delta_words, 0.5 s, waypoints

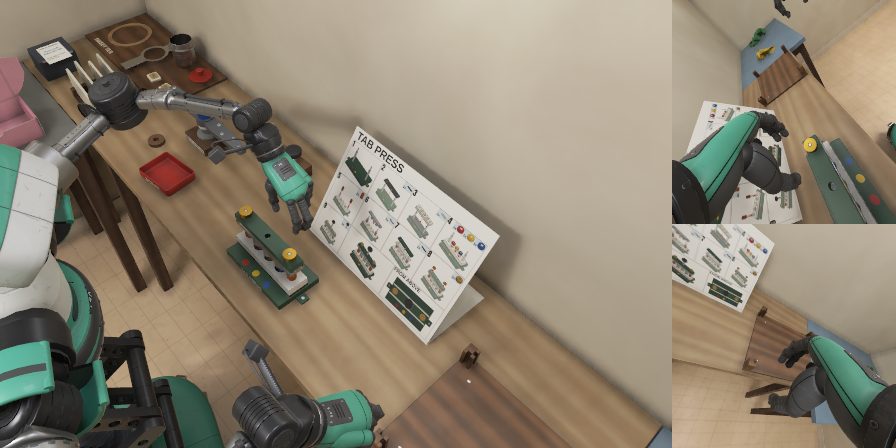R 12 806 277, 1 100 0, 91 0 41, 50, tips 15 14 124, 24 79 126, 7 79 126, -10 40 66, -21 39 59. L -97 842 728, -1 100 1, -68 -1 73, 59, tips 15 -10 124, 24 -84 125, 6 -84 125, -10 -40 66, -21 -39 59. Base. Camera 1064, 0 77 64, 100 0 0

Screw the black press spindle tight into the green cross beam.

R right 0 open 1t500500500i500500500m500500500r500500500l500500500 L left 3 down 6 away 131 ccw 33 tipright 1 open 1t500500500i500500500m500500500r500500500l500500500 B500500500
